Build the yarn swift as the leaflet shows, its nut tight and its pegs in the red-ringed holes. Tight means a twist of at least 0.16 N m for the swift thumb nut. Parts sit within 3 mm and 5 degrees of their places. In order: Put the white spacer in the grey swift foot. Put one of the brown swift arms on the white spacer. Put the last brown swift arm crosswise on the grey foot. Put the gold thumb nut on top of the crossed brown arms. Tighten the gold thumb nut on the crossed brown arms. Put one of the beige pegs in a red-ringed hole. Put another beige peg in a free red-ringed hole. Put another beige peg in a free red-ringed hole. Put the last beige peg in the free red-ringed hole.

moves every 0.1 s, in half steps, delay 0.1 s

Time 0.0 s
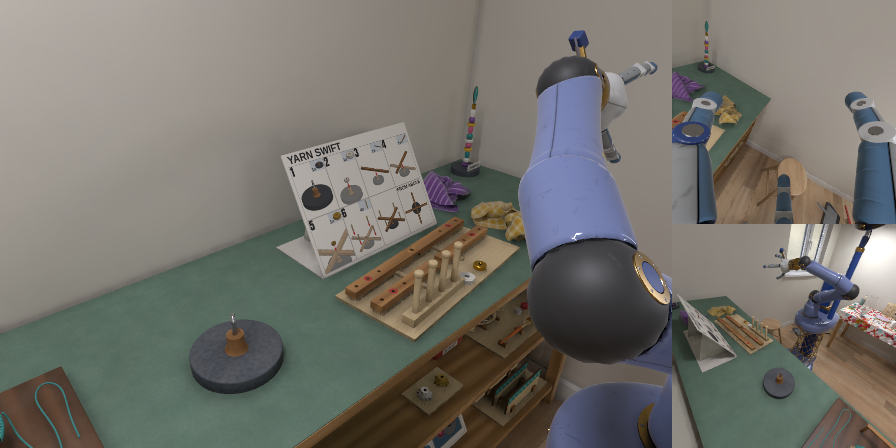C528 R611553447561530573576505435142t500418647i571541647m429541647e550559327

hold
B502501500
B507505499
B515510498
B522516496
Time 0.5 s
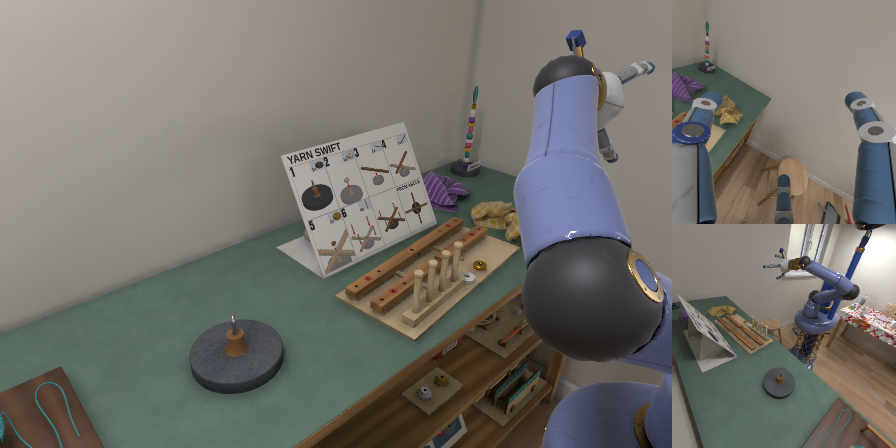C528 R608553448561530573575505435142t500418647i571541647m429541647e547559328

B529520495
B534524495
B539527495
B543530493
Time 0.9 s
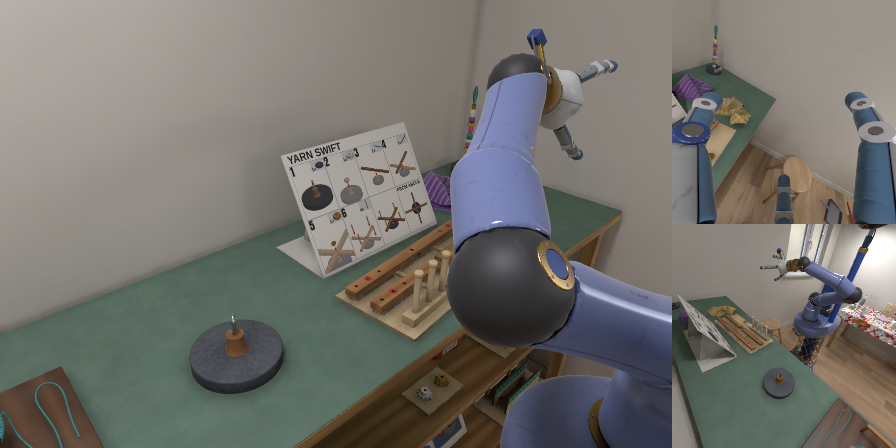C528 R592553452563530572574505433142t500418647i571541647m429541647e529559332

B545531493
B546531493
B546532493
B544531493
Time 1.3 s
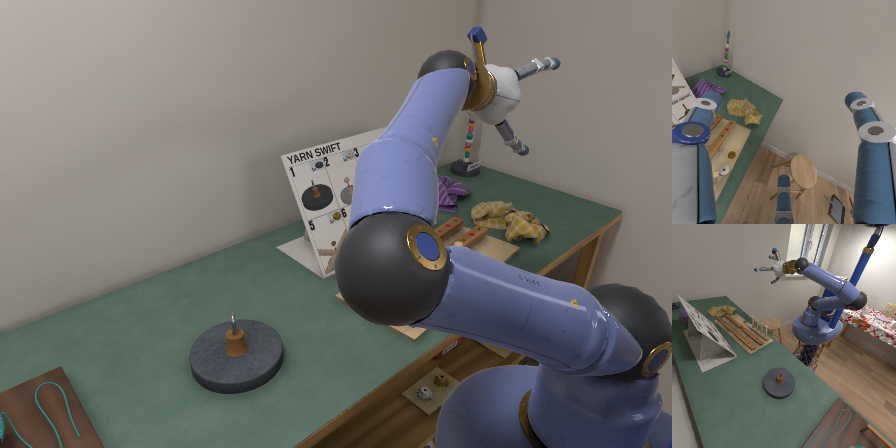C528 R571553458564530571573505432142t500418647i571541647m429541647e506559339

B541529494
B538526495
B532522495
B526518496
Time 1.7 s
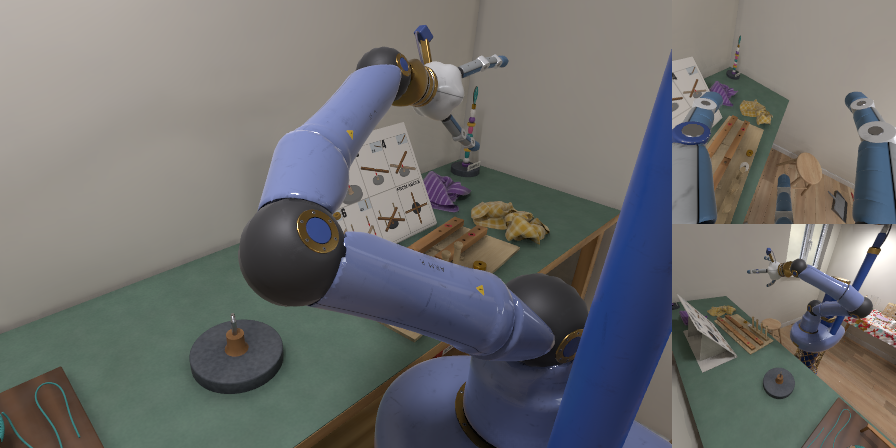C528 R554553462565529570572505431142t500418647i571541647m429541647e487559345

B519513497
B512508498
hold
hold
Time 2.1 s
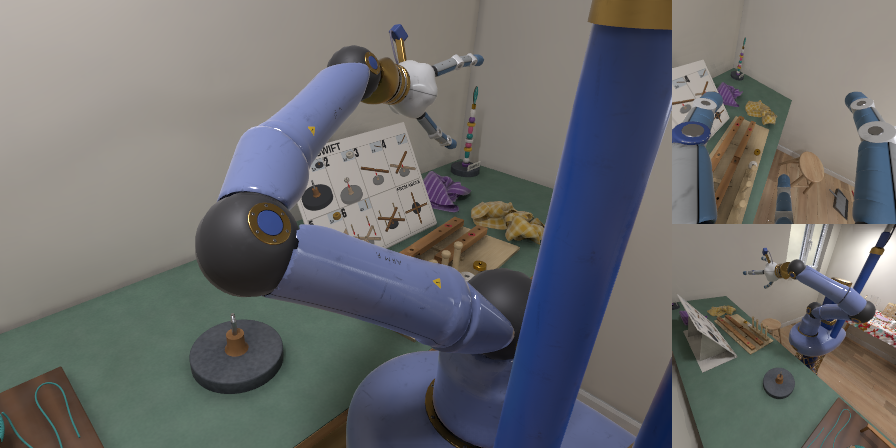C528 R548553464566529569571505430142t500418647i571541647m429541647e480559347

hold
hold
hold
hold
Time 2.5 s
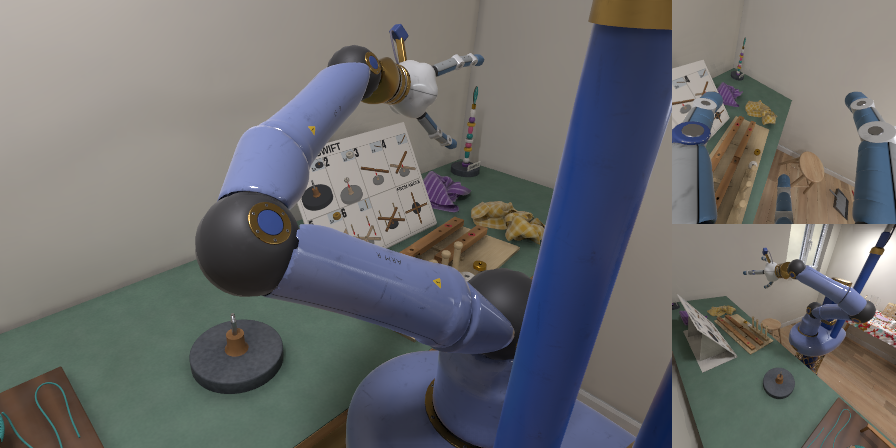C528 R548553464566530569571505430142t500418647i571541647m429541647e480559347

hold
R500496500498498499500
R502488497494494498500
R505480496488486499500
R509474494482480497500e544446477
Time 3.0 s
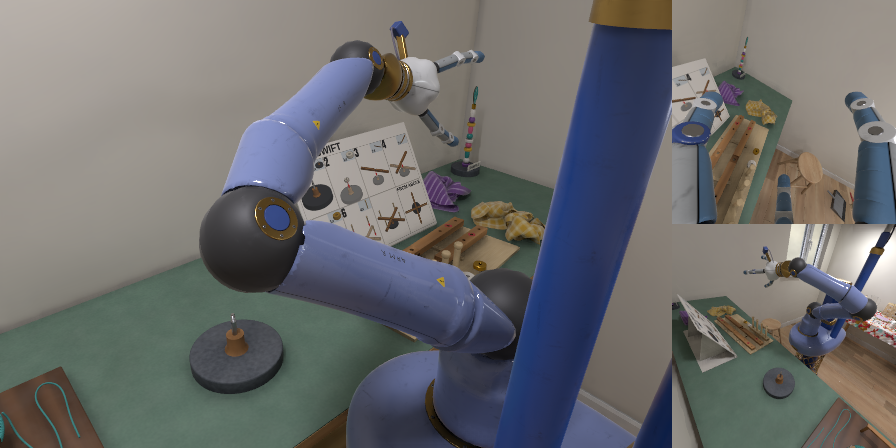C528 R548551464562532571575501434142t500418647i571541647m429541647e484554345

R516472495477476494500e556436477
R526472499473470493500e574424477
R539478504468464489500e592414483
R549490511465460487500e607410491
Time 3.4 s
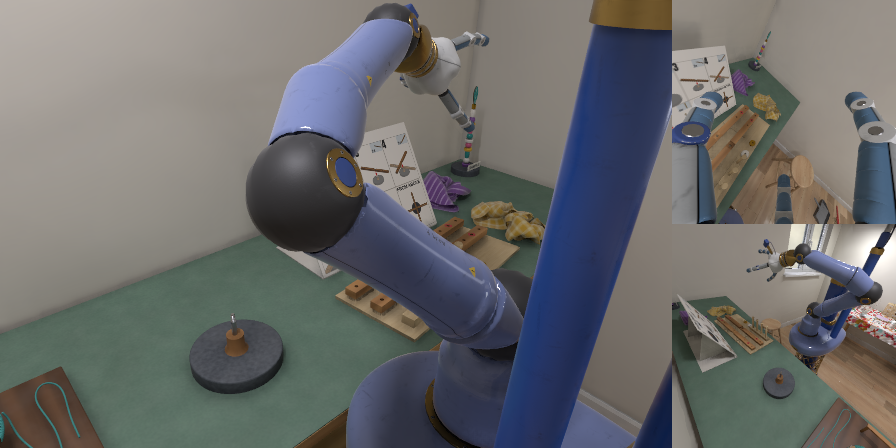C528 R553546463548544576587485453142t500418647i571541647m429541647e499538341

R556508521462454485500e620410508
R564530531459450482500e626418527
R567554541456448478500
R561578549456444476500
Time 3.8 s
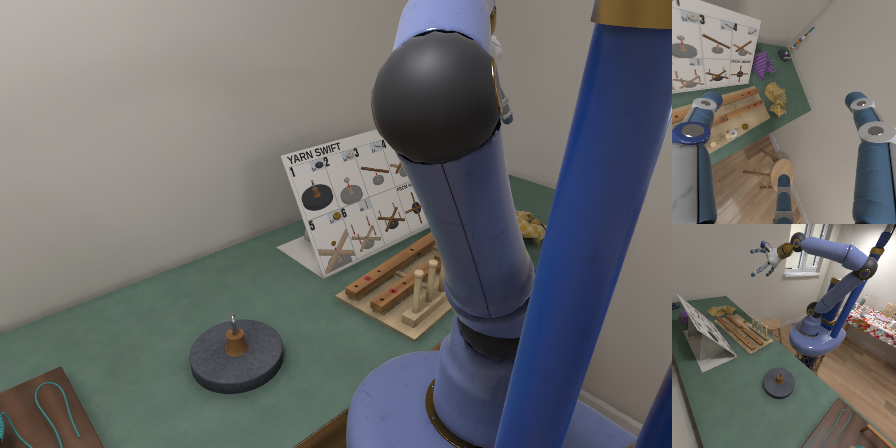C528 R565552469527562573594465495142t500418647i571541647m429541647e526520346

R554598552454442474500
R548612550454442474500
R537624544457442474500
R527626537460442473500
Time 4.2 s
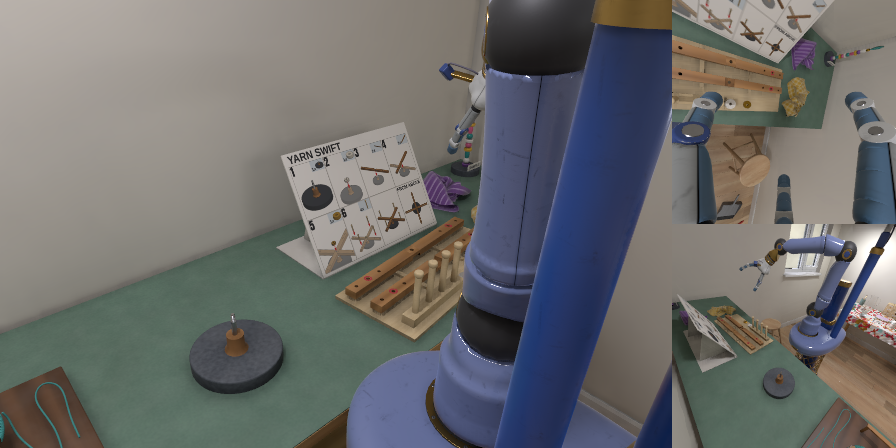C528 R575577479512581557576456547142t500418647i571541647m429541647e547512366

R520620527463446476500
R514608518468452479500
R509594511472458484500e524510576
R505574506478466486500
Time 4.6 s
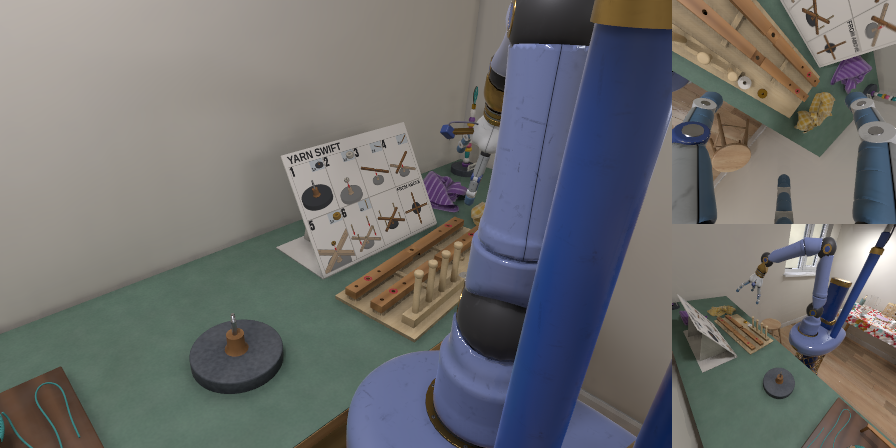C528 R579600483507592539546463580142t500418647i571541647m429541647e556513385

R503552502484476488500
R506528499492486494500
R501510498
hold
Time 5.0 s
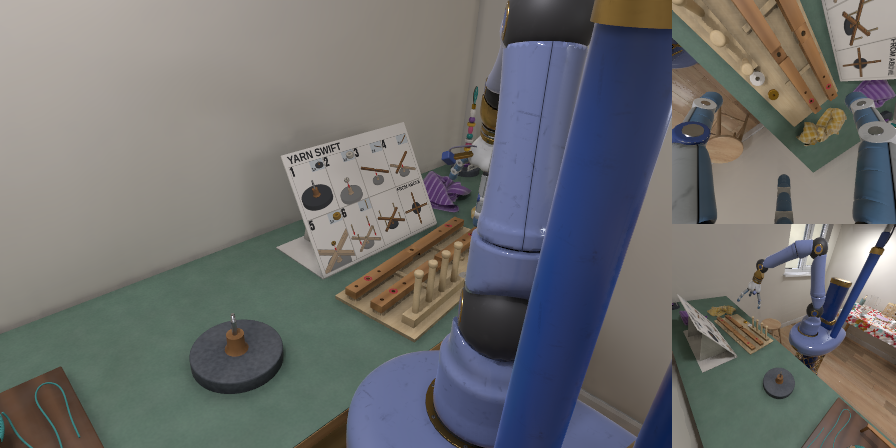C528 R579608483507594533534467588142t500418647i571541647m429541647e557515391

hold
hold
R500474500498500499500t500503500i498499500m502499500
R500460500497500500500t500508500i493496500m507496500
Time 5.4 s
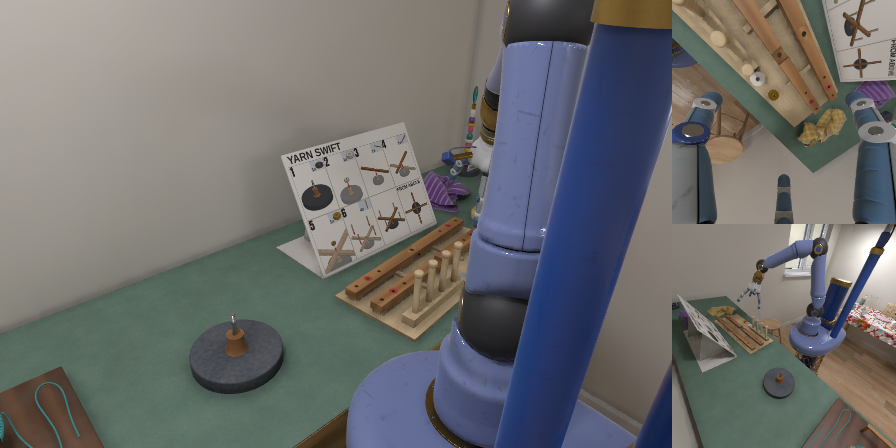C528 R579606483508594532534467588142t500419647i570541647m430541647e557515390

R500496500497502500500t500512500i490494500m510494500
R500546503497502500500t500511500i491495500m509495500
R499582504494500501500t500508500i491495500m509495500
R500598503490500503500t500506500i491495500m509495500
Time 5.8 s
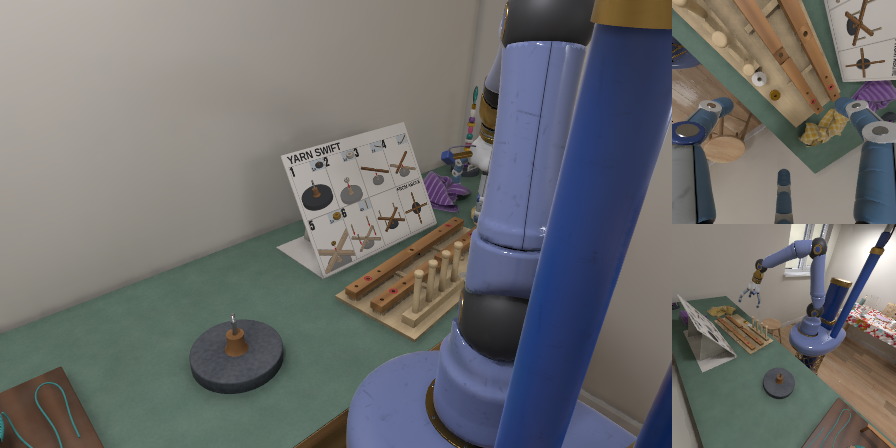C528 R579613484507595529535470589120t500432647i559534647m441534647e558516395

R502600501482500504500t500505500i491495500m509495500
R500592503471500506500t500505500i491495500m509495500
R499586504467500508500t500506500i491495500m509495500
R500582503468500507500t500507500i491494500m509494500
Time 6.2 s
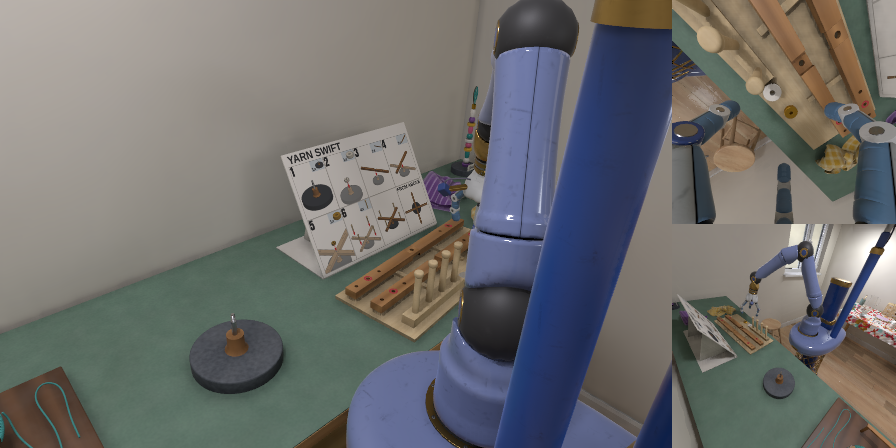C528 R579633484503599511536489593099t500439647i548528647m452528647e561524412

R500568500478500504500t500508500i490494500m510494500
R499552502488500503500t500508500i490494500m510494500
R500528500t500508500i490494500m510494500
Rt500508500i495497500m505497500
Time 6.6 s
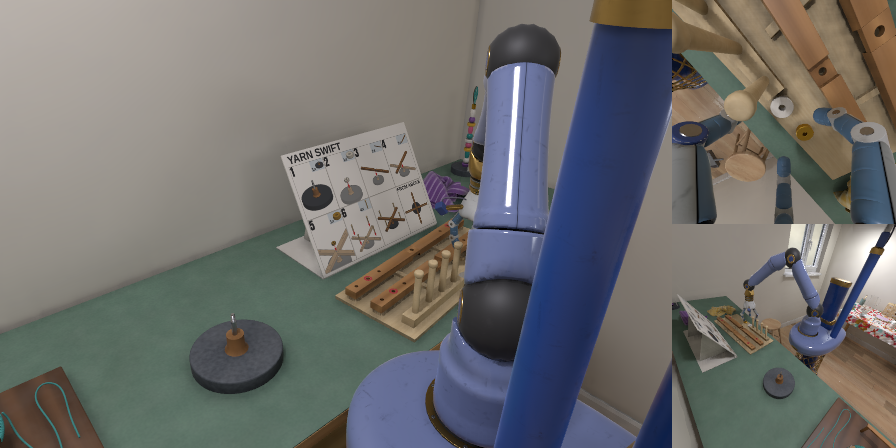C528 R579645483500600499536501593075t500449647i537521647m463521647e564531422

R500500500t500509500i495497500m505497500
Rt500512500i496498500m504498500
Rt500504499i493496498m507496498
Rt500515496i479488492m521488492
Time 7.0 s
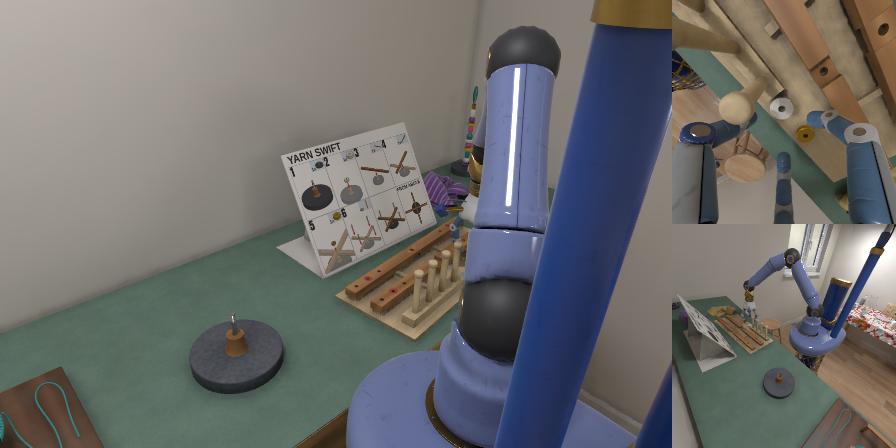C528 R579645483500600500536500593058t500460647i531518647m469518647e564531422

Rt500504500i500500499m500500499
R498504499t500510498i493496498m507496498
R497514498t500497502i511506504m490506504
R495532496t500497501i507504502m493504502
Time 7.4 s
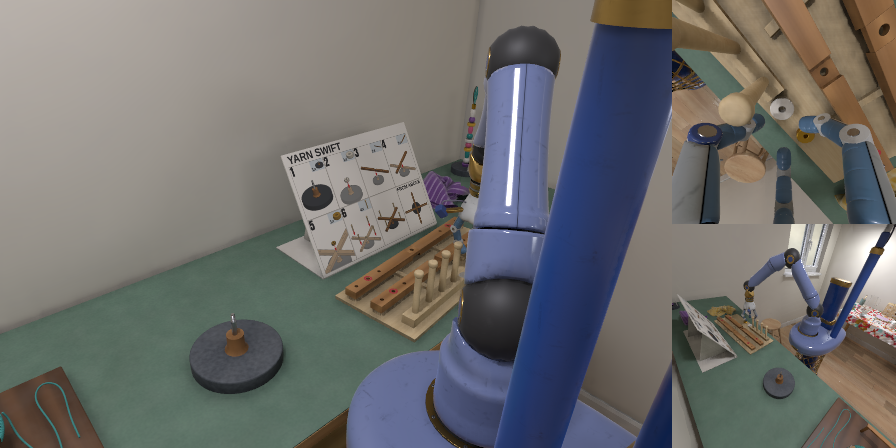C528 R579646483500600500536500593041t500469645i524514644m476513644e564531423

R495548496
R497550498
R500540500
R500530500
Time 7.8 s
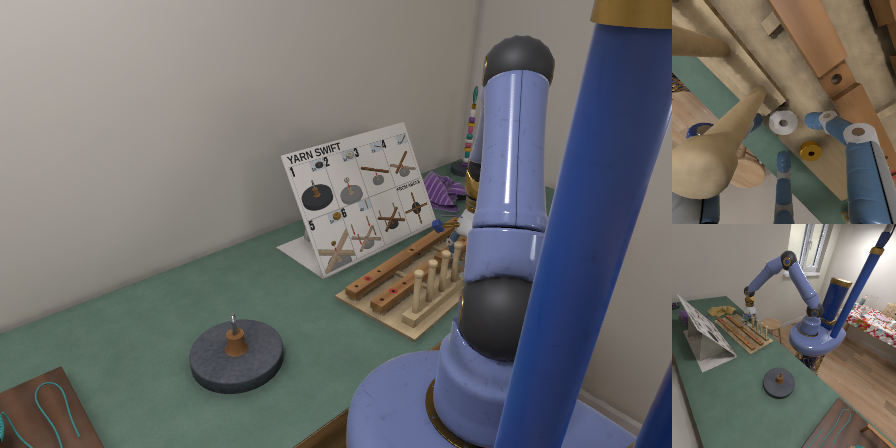C528 R578656483500600499536501593055t500464647i531518646m469518646e564535427

R501520498
R500510500
hold
hold
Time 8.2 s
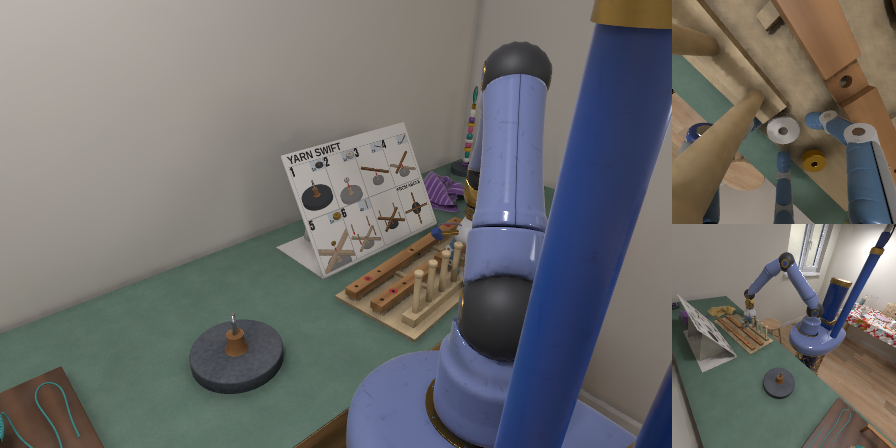C528 R578659483500600500536500593055t500464647i531518646m469518646e565537429

hold
Rt500506500i496498500m504498500
Rt500511500i491495500m509495500
Rt500512500i490495500m510495500
Rt500508500i490494500m510494500
Rt500506500i496498500m504498500
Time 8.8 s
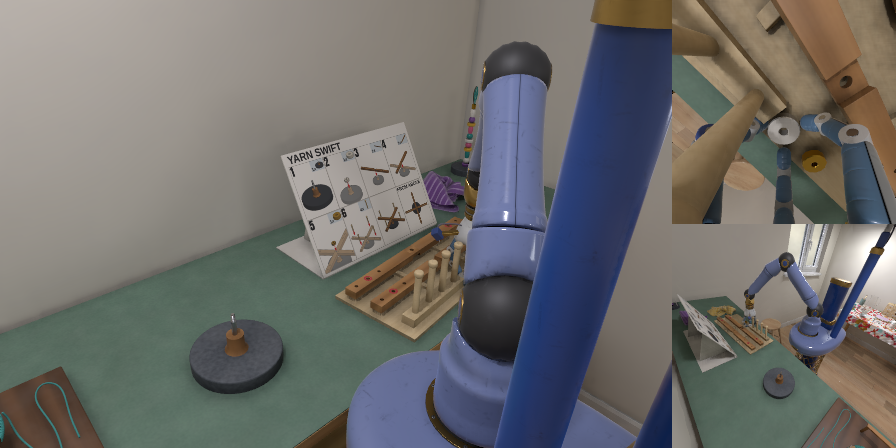C528 R578659483500600500536500593037t500474647i523514647m477513646e565537429

Rt500500499i502500500m504498500
R500498500t500508497i492495497m507496497
R500496500t500514494i484490492m514492493
R500486500
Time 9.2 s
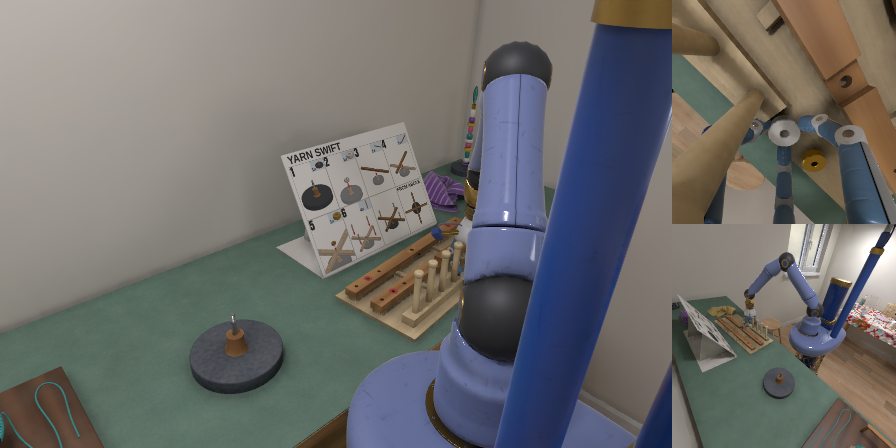C528 R578658483500600500536500593033t500475647i522513647m480512647e565536428

R500472500
R500458500
R500448500i484490493
R500456500i484490492m513492493
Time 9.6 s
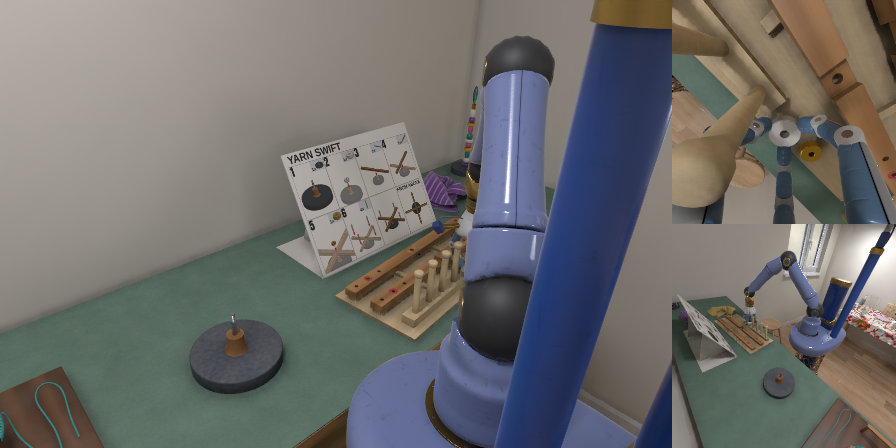C528 R578652483500600500536500593032t500476647i522513646m480512646e564532424

R500478500t500513495i484489492m514492493
Rt500514494i483489491m515491492
R500500500t500515494i482488491
Rm516491492
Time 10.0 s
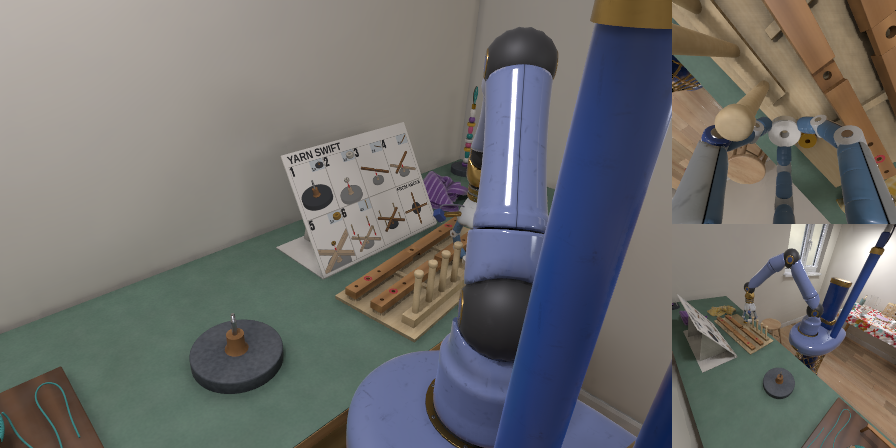C528 R578647483500600500536500593032t500476647i521513646m481511646e563531423

R498486499502498501500
R500462500506498499500t500516493i481488490m517490491
R501432498512496497500i481487490
R500410497518494496500i480487490
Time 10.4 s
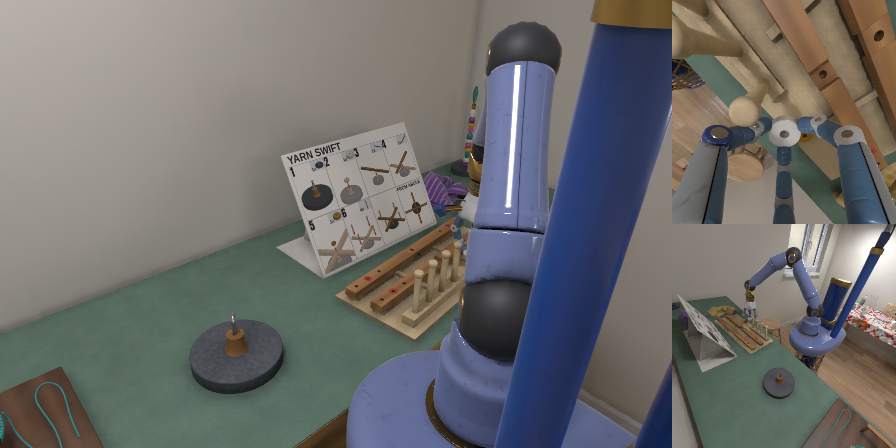C528 R578640483501600504534495594032t500476646i521513646m481511646e562527417

R495396494524494495500t500517493m518490491
R488392489527494493500i480487489
R471402482527492493500
R445420470522490496500
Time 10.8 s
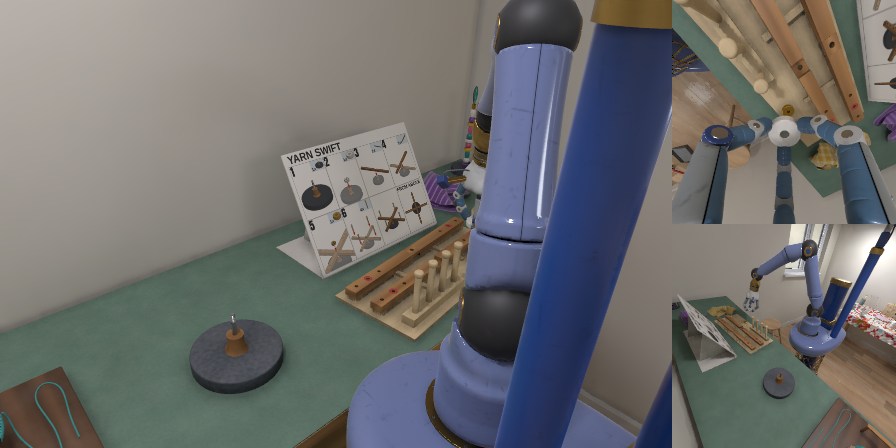C528 R575618481505597524529476593031t500476646i521513646m481512646e557517397

R422440461514488501500
R411462453505488504500
R405480451499488504500
R402492451496486505500
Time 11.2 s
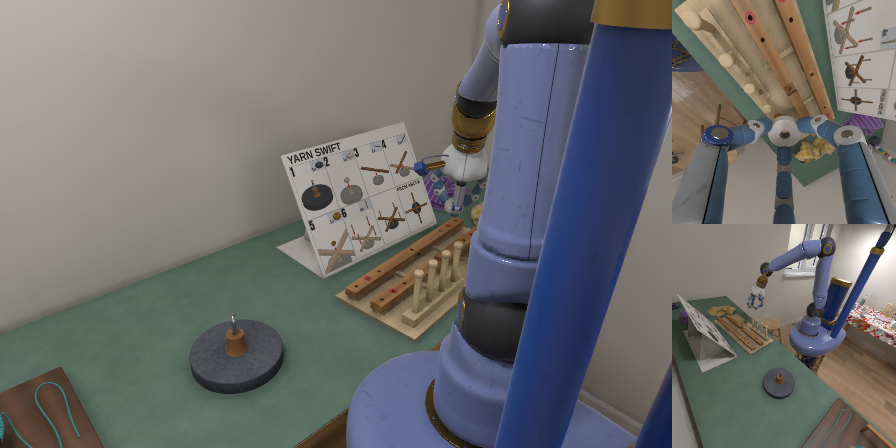C528 R557609472502595531521469593031t500477646i521513646m481512646e553513380

R400498450495486506500
R400500450495486506500
R400502450495484506500
R399502449495484506500
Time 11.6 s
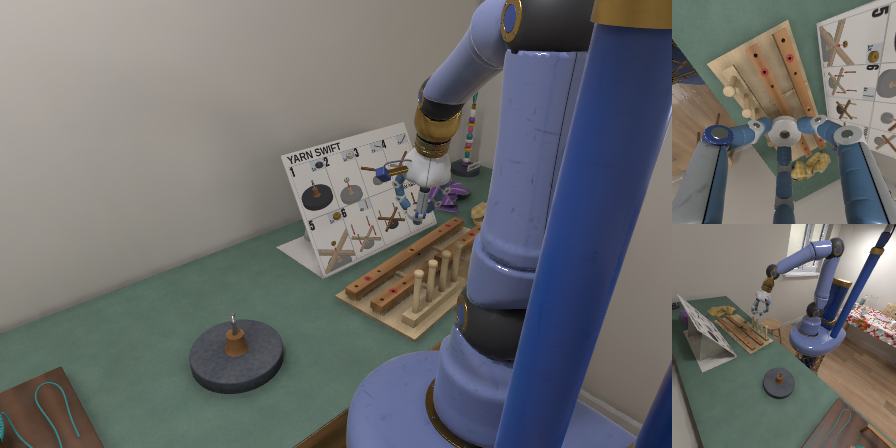C528 R536608461496596529512472595031t500477646i521513646m481512646e551512371

R400502450497484508500
R400500450496484509500
R399500449494484508500
R400502450495484506500
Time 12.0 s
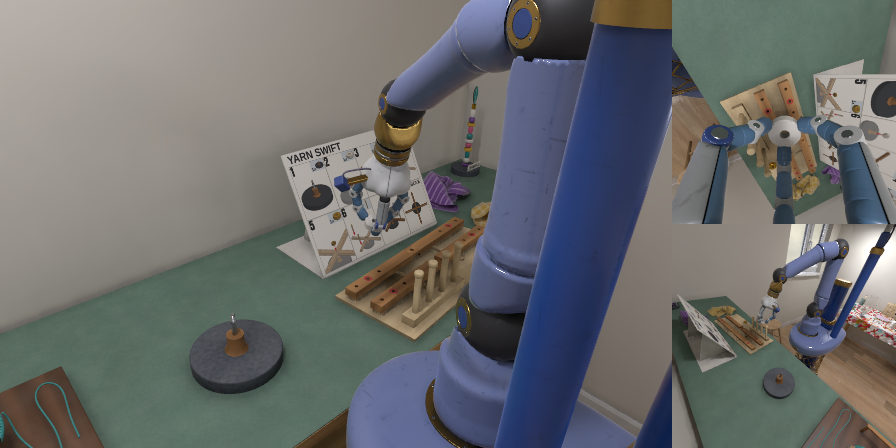C528 R515608450488596526502474596031t500477646i521513646m481511646e551512367

R400502450495486506500
R399500449494486508500
R399500449494486508500
R398502450493486507500
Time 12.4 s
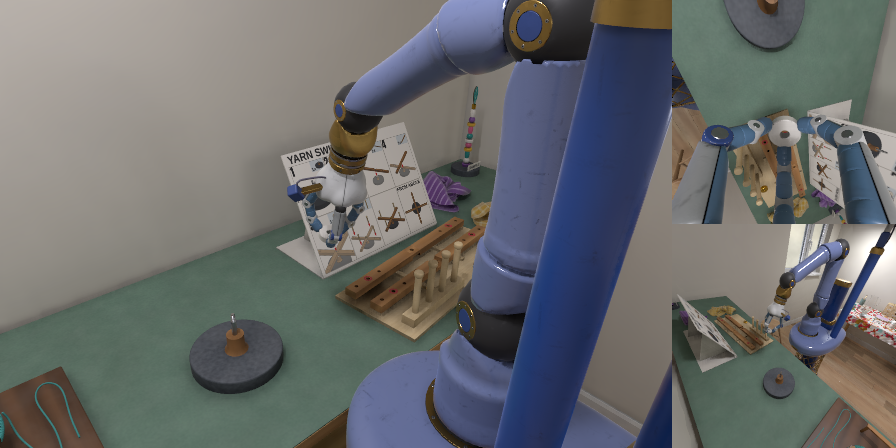C528 R494608440482596522493476597031t500477646i521513646m481511646e549512368

R398500450489486502500
R398500450485488494500
R396506452482490487500i480486489
R396516452480490483500e442522604
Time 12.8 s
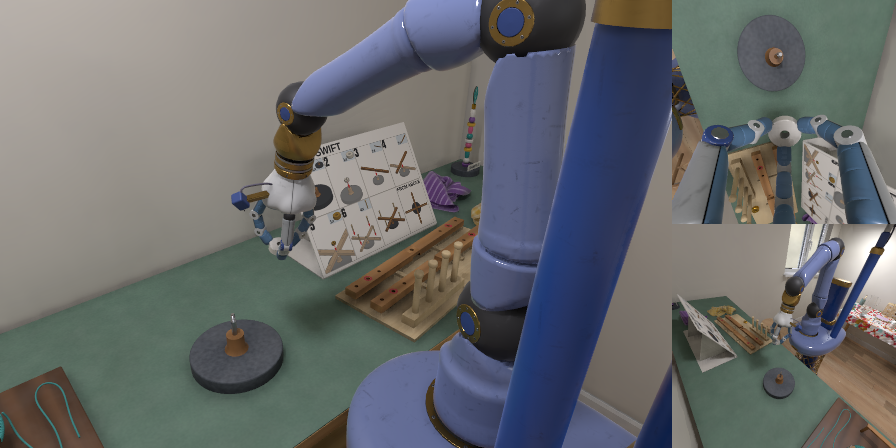C528 R472608429485598512484486598031t500477646i521513646m481511646e543513380

R412534458482492480500e433534607
R430560467485492479500e425542596
R454572479489494485500
R475564490493496493500
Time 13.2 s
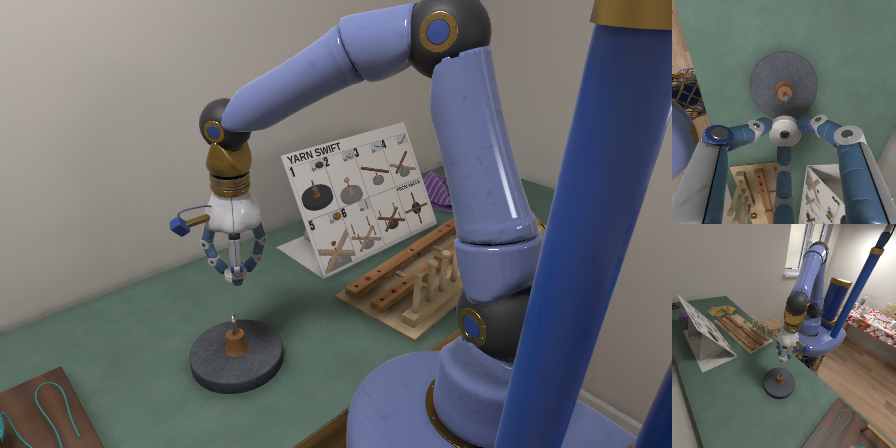C528 R457620421500600500477500597031t500477646i521513646m481511646e528521400

R494542495497498498500
R501518498
R500504500
hold
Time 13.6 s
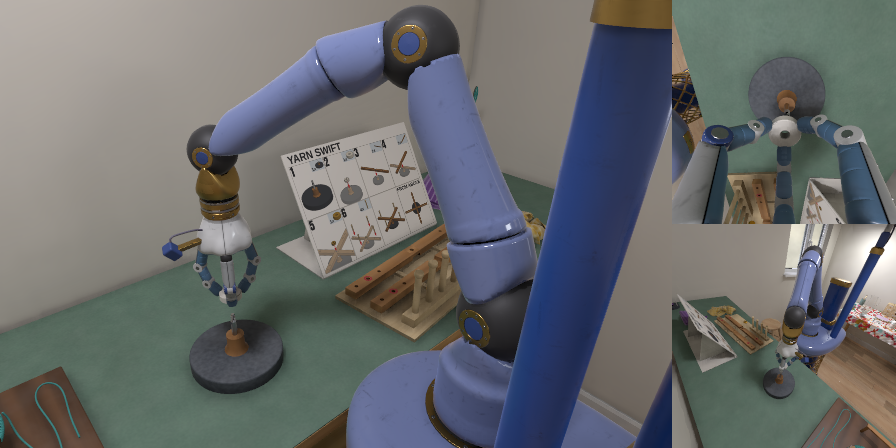C528 R457625421501600499477501597031t500477646i521513646m481511646e525524403

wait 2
R500518503
R499534504
R499538504
R500530503
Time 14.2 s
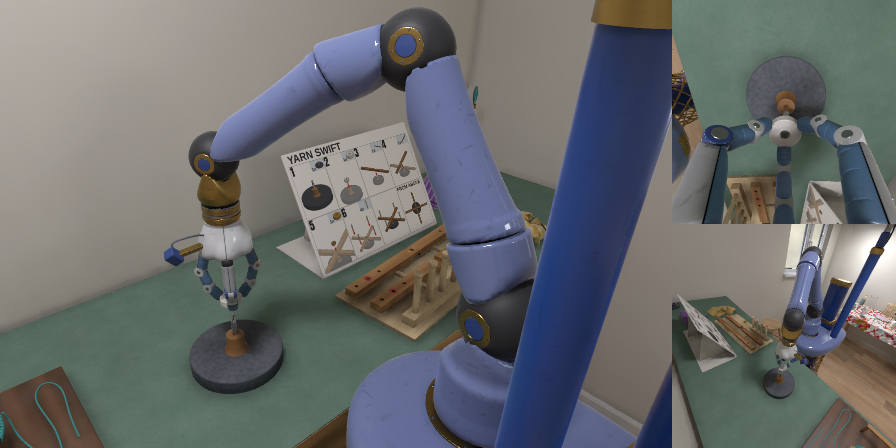C528 R456630421501600499476501597031t500477646i521513646m481511646e523525405

R500524503
R500520500
R500520500t501516493i481485489m518491491
R500520500
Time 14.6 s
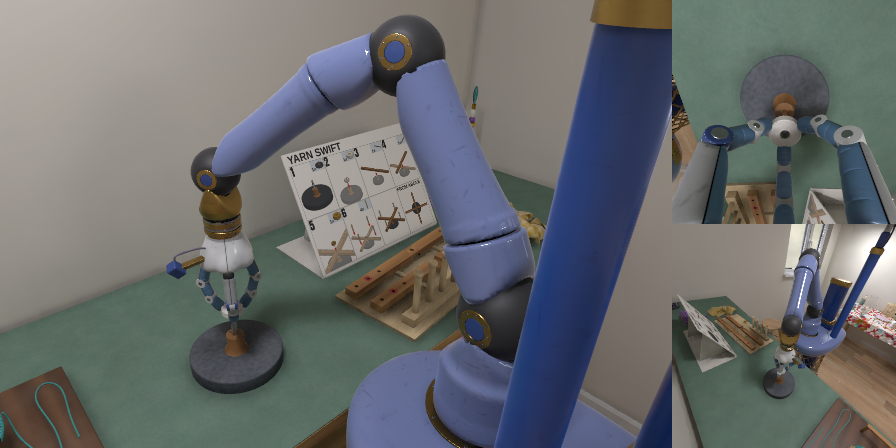C528 R456635422501600499477501597031t500477646i521513646m481511646e521527406

R500526500
R500530500
R500534500t501512495i486490493m511494495
R500532500t501512495
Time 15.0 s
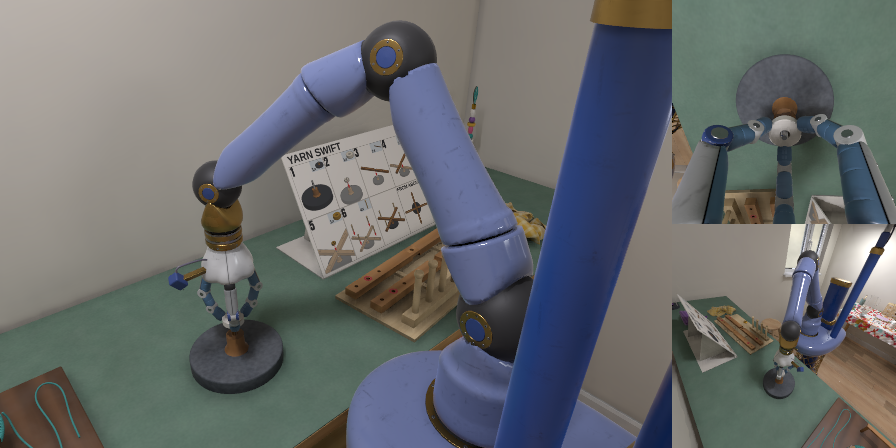C528 R456641422501600499477501597031t500476647i522512646m481512646e518529408

R500526500t501512495i485489492
R500518500t501512495
R500510500
hold
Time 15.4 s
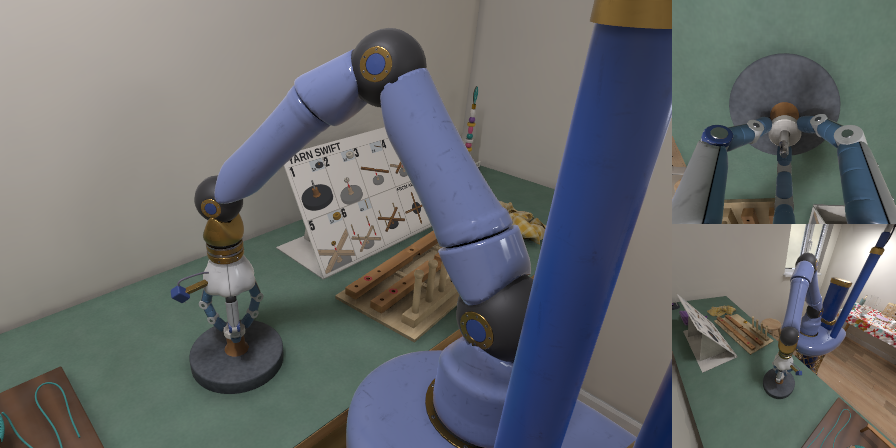C528 R456646422501600499477501597032t500476647i522512646m481512646e516531410

Rt501513495i484489492m512493494
Rt501515494i482488491m514492493
Rt500497499i500499499m497502499
Rt500493499i508504501m493504501
Rt500494498i509505502
Rt500493499i510506503m492505502
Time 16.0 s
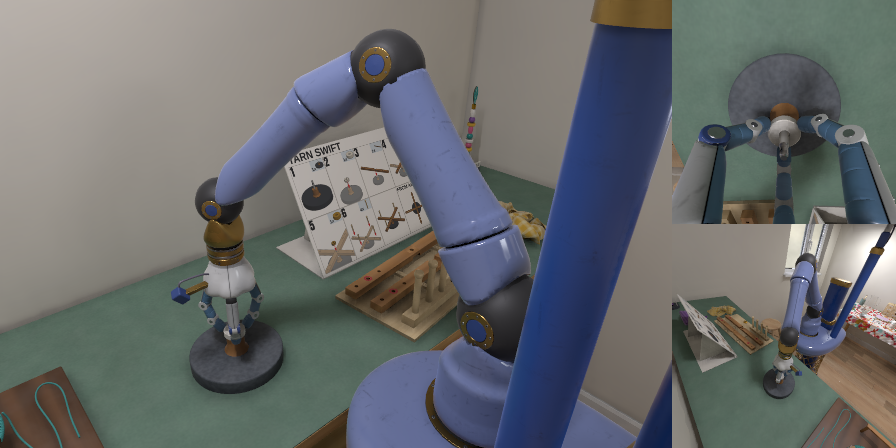C528 R456646422501600499477501597040t500472646i525514646m477513646e516531410

Rt500494501i508505501m492505501
Rt500496502i507504500m492505501
Rt500499501i506504499m492504500
Ri506504499m492504500
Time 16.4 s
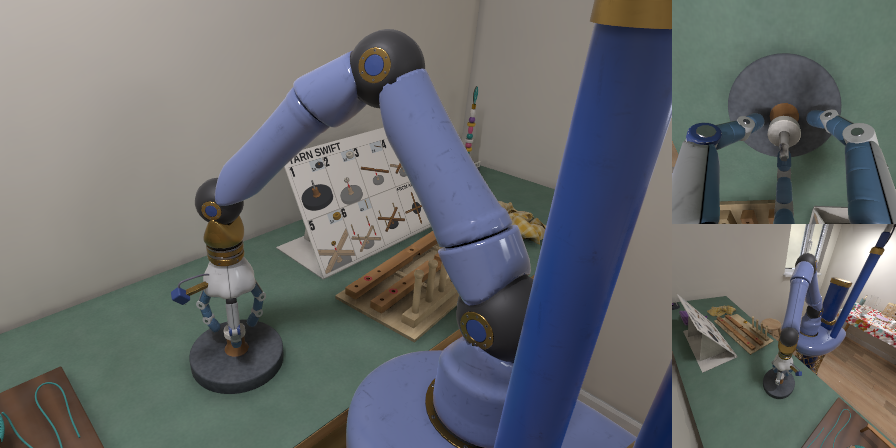C528 R456646422501600499477501597059t500465646i535520648m468519647e516531410

Rt500501500i507504499m492504500
Ri507504499m492504499
Ri506503499m492504499
Rm494503499
